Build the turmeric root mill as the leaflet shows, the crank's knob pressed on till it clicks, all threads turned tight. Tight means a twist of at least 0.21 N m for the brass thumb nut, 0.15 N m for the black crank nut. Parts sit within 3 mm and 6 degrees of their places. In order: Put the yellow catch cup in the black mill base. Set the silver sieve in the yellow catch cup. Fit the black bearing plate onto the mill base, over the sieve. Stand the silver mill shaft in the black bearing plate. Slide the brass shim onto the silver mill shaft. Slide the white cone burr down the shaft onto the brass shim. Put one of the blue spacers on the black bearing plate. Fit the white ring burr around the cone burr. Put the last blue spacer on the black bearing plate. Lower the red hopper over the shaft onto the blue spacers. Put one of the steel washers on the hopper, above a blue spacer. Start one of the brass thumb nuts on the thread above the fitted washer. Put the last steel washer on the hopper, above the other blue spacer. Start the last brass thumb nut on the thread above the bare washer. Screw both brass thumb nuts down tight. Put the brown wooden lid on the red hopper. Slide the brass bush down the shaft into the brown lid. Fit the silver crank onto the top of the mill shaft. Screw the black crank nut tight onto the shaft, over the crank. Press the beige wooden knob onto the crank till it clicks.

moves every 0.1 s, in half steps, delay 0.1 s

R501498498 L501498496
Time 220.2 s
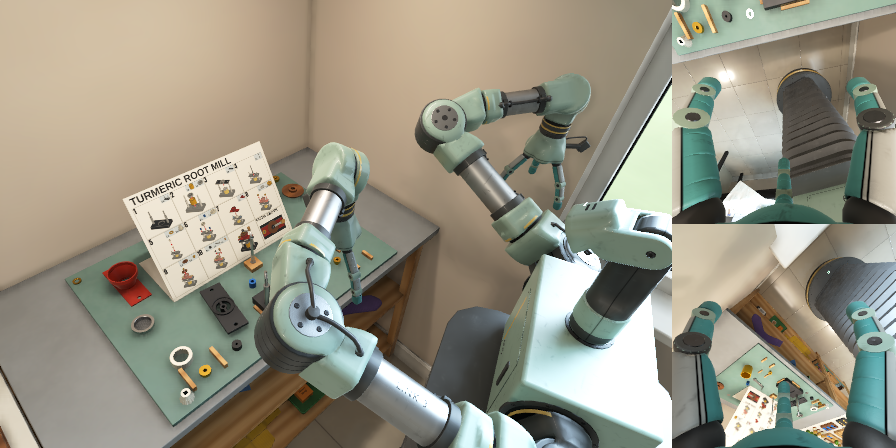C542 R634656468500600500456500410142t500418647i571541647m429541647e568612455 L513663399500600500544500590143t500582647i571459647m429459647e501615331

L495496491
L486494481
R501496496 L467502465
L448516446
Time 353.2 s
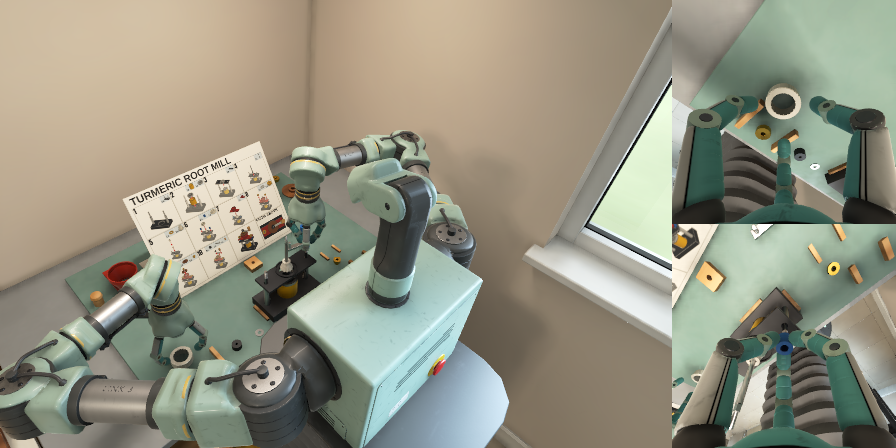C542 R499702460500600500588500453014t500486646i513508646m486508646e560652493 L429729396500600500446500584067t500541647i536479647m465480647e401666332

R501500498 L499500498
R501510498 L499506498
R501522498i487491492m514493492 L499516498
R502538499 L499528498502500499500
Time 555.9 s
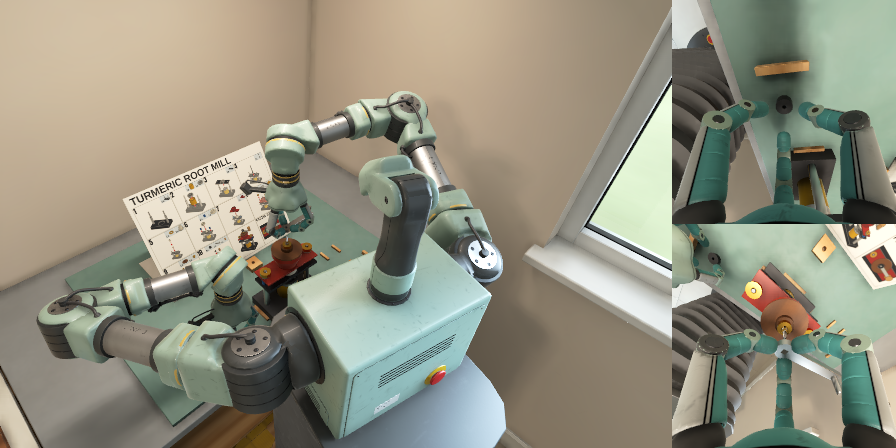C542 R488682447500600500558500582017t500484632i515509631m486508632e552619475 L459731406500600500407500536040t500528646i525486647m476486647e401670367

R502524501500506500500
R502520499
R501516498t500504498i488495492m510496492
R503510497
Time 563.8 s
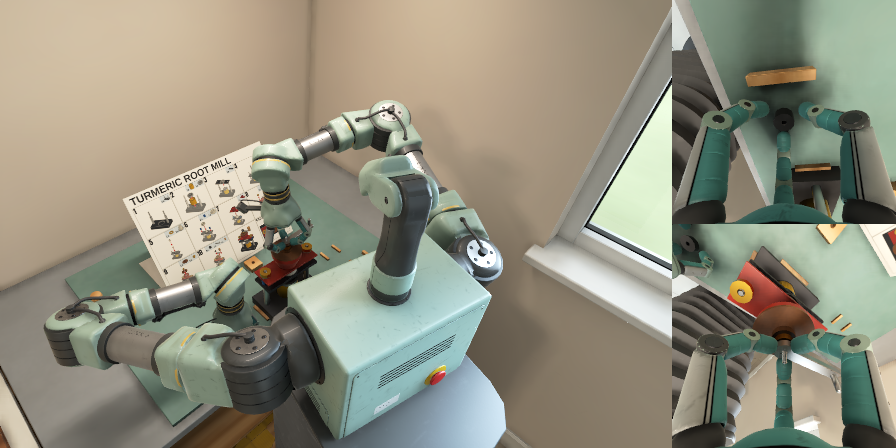C542 R488693447513599501559491580017t500483632i515508631m486508631e544624474 L459740406499600500407500536040t500528646i525486647m476486647e402675367

R502498499
hold
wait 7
Rt500502499i494497497m505498497 Lt500496500i495502500m504503500
Rt500500499i499500500m501500500
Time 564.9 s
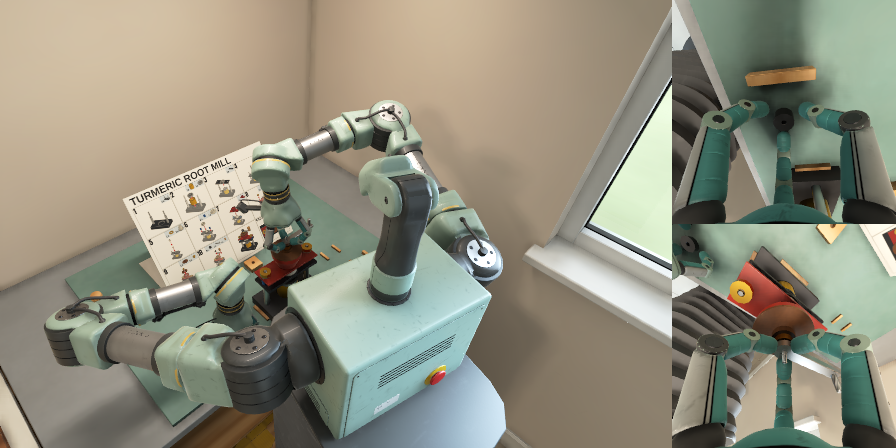C542 R488693447513599501560491580017t500483632i515508631m486508631e544624474 L459740406499600500407500536040t500528646i525486647m476486647e402675367

Rt500498500i501501500m499501500 Lt500496500i495502500m504503500
Rt500497500i502501500m498501500 Lt500496500i496503500m505502500
Rt500496501i503502500m497502500 Lt500496500i496503500m505502500
Rt500492500i507504500m492505500 Lt500496500i496503500m505502500
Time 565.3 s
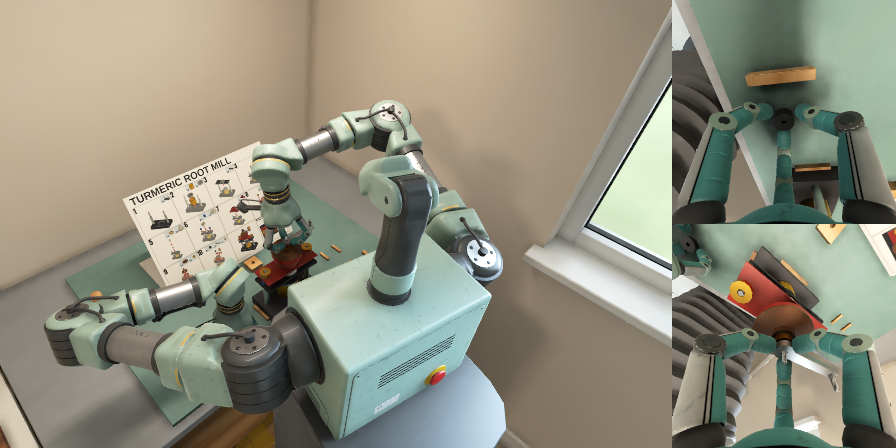C542 R488693447513599501560491580021t500481631i516509632m485509632e544624474 L459740406499600500407500536029t500523646i519488647m481489647e402675367

Rt500487503i514508506m485509505 Lt500496500i495503500m505503500
Rt500488504i512507505 Lt500496501i495503500m505503500
Lt500499499i496502498m503502498
Ri503502501 Lt500494496i490505494m510506494
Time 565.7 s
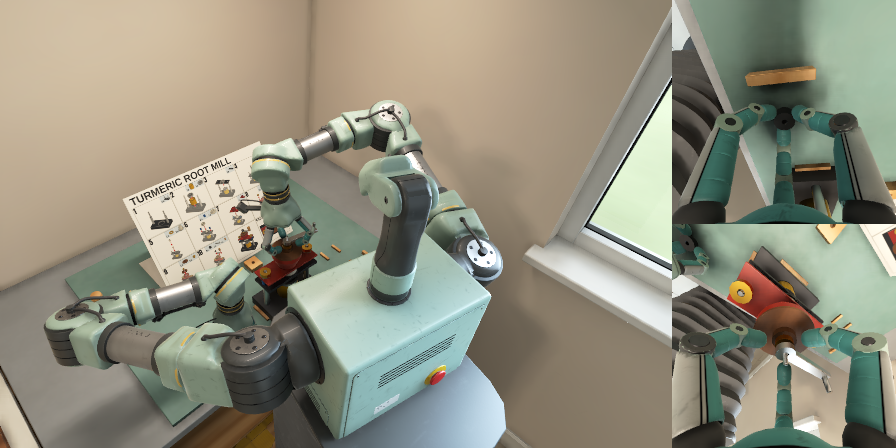C542 R488693447513599501560491580047t500469634i528516636m472516636e544624474 L459740406499600500407500536021t500519647i516491648m485491648e402675367

Lt500489494i485508491m515509491
Rt500499500 Lt500487494i484509490m516509490
R504490499 L502490499i485509492m516509491
R504476499 L504476499
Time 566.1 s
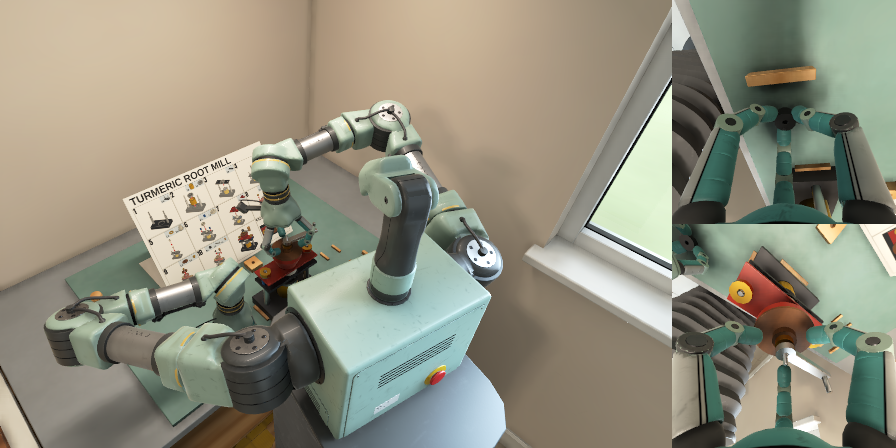C542 R488693447513599501560491580054t500466636i530518637m469518637e544624474 L459740406499600500407500536019t500518646i515492646m486492646e402675367

R511454501t500499501 L504452501
R519430507 L507428502m515509492
R536426517493504510500 L511402511
R557442532481510528500 L519382522
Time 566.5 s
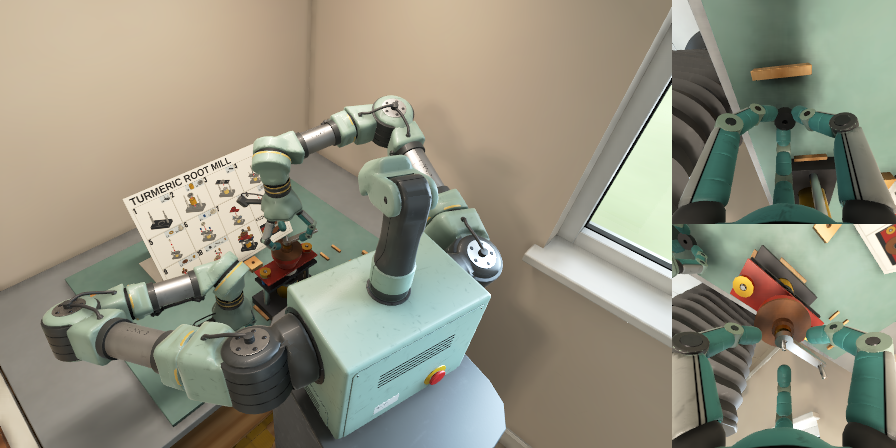C542 R489687448513599501560491580055t500464637i530518637m469518637e546620473 L459734406500600500407500536019t500518646i515492646m486491646e402672368

R581476546465516547500 L529370536500494500500
R599510557454520559500 L539372551500482500500
R604536558447520563500 L549378563500466500500
R594552553448520560500 L556388574500446500500
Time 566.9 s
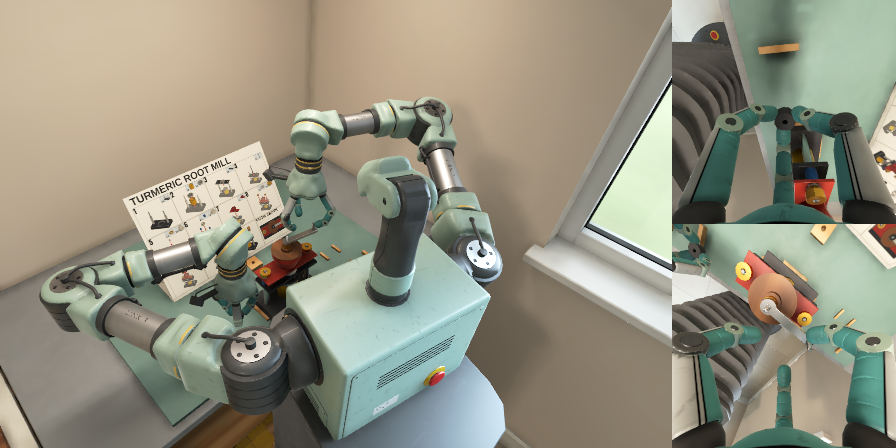C542 R499681454490598484564519574055t500464637i530518637m469518637e574626482 L463713411500600500405500532019t500518646i515492646m486491646e403659377

R576560543458516549500 L560396581500434500500m514510491
R556570530475510528500 L564406588500430500500
R536568519 L565414590499430498500
R517556508 L562422589501426498500
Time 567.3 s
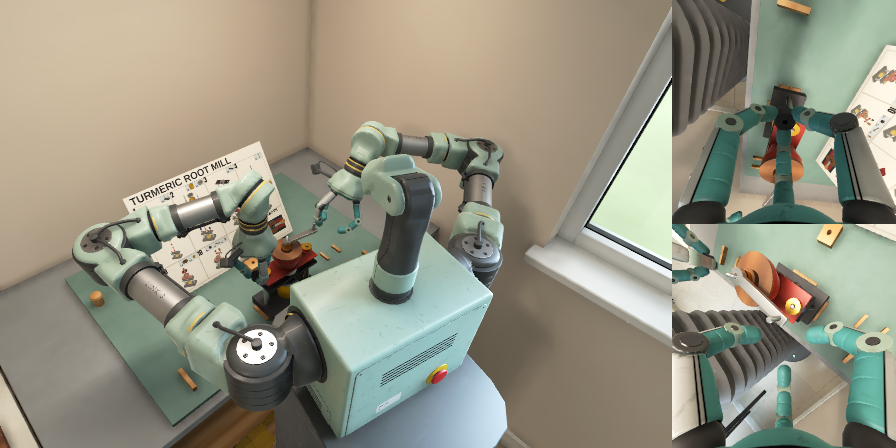C542 R513691462459583462559556557055t500464637i530518637m469518637e607650480 L473694426499600500400499497019t500518646i515492646m486492646e413649394

R505538503 L556432582502432499500
L551442571502452499500
L543454558502476499500
L532468541502492499500
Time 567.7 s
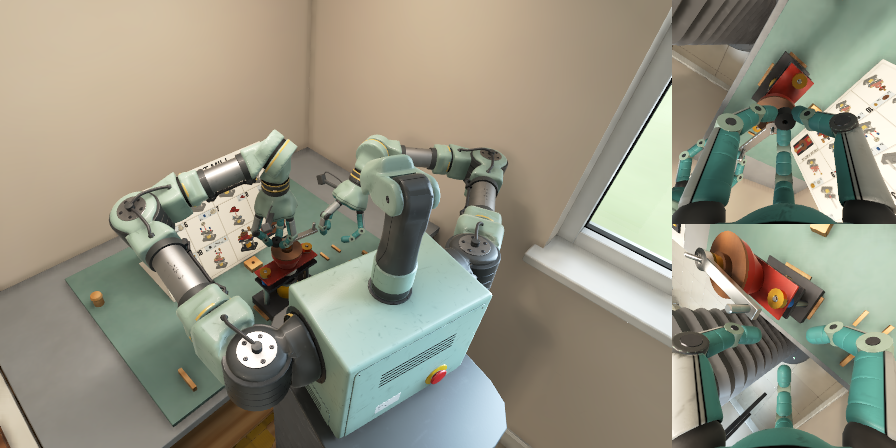C542 R515699464458582461559557556055t500464637i530518637m469518637e610654479 L484682441500600499409500458019t500518646i515492646m486492646e426642407

L519482524
L509492510
R499498496
hold
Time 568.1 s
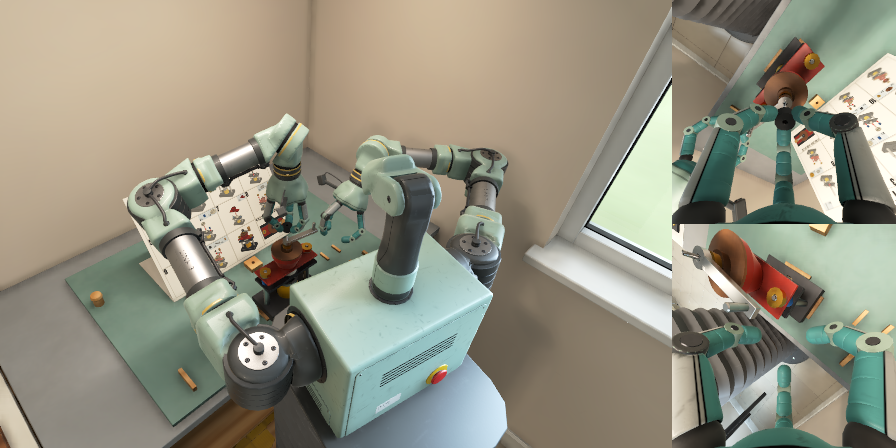C542 R516699464458582461559557557055t500464637i530518637m469518637e610654479 L488678448500600500411500455019t500518646i515492646m486492646e432638411

Lm513510492
hold
hold
L499498496
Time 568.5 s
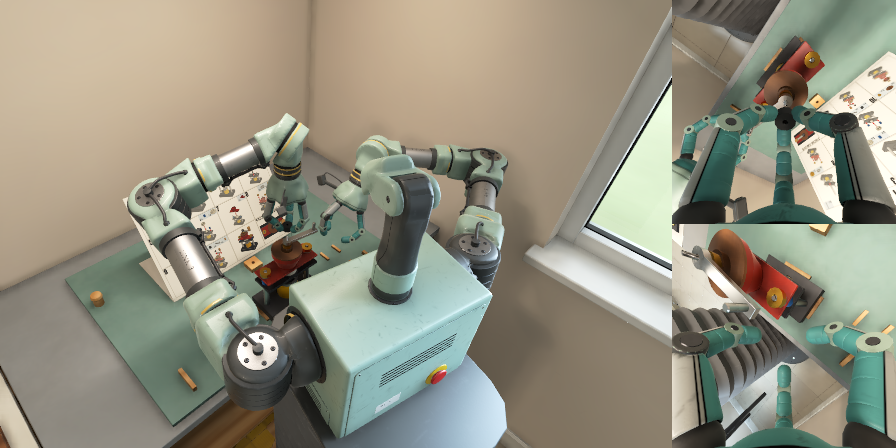C542 R516699464459582461559557557055t500464637i530518637m469518637e610654479 L488678448500600500411500455019t500518646i515492646m486492646e432638411

R496496495 L496498495
hold
L496498495
hold
hold
